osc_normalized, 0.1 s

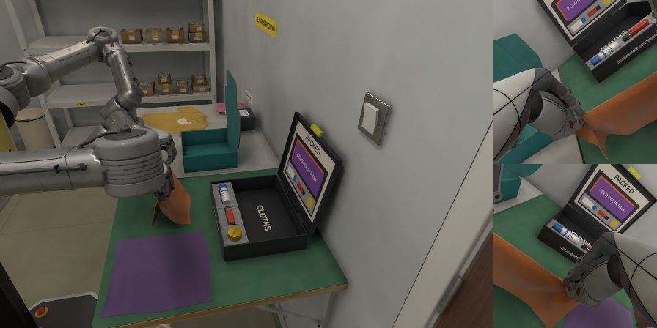R 495 38 114, 10 0 -100, 99 -3 10, 0, tips 17 41 133, 25 49 134, 7 49 134, -11 47 60. L 501 222 114, 9 -1 -100, -99 4 -9, 0, tips 18 -45 132, 25 -58 135, 7 -57 134, -11 -46 61. Base. Camera 563 -743 701, 20 82 -53, 97 -22 2

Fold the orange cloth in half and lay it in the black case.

[0.092, -0.068, 0.079, 0.000, -0.015, 0.013, 0.99, 0.000, 0.000, 0.000, 0.000, 0.000, 0.000, 0.000, 0.000, 0.000, 0.000, 0.000, 0.000, 0.096, -0.067, 0.082, 0.013, -0.017, -0.001, 0.99, 0.000, 0.000, 0.000, 0.000, 0.000, 0.000, 0.000, 0.000, 0.000, 0.000, 0.000, 0.000, 0.000, 0.000, 0.000]
